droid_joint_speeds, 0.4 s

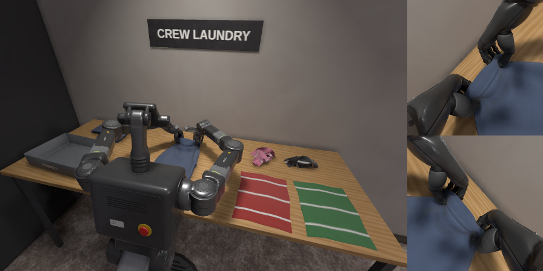R joints 100 17 -88 62 -101 56 -154, 697 -32 19, -7 8 -99, 92 40 -3, 2, tips 18 46 120, 21 64 125, 4 62 125, -13 58 122, -27 59 109. L joints 108 25 -104 68 92 -47 23, 691 91 17, -7 -8 -99, -91 40 3, 2, tips 17 -45 121, 21 -63 125, 4 -61 125, -13 -57 122, -28 -58 109. Torso joints 156. Base. Camera -373 -314 733, 85 18 -50, 22 -98 2

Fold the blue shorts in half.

[0.08, 0.20, 0.00, 0.44, -0.16, -0.03, 0.29, 1.00, 0.002, 0.003, -0.002, 0.000, -0.002, -0.002, 0.000, -0.003, -0.002, 0.000, 0.000, 0.000, 0.000, -0.002, 0.000, 0.16, 0.18, -0.05, 0.42, -0.24, 0.08, 0.35, 1.00, 0.000, -0.003, -0.002, 0.000, 0.002, -0.002, 0.000, 0.000, 0.000, 0.000, 0.000, 0.000, 0.000, 0.000, 0.000, 0.000, 0.000, 0.000, 0.000]
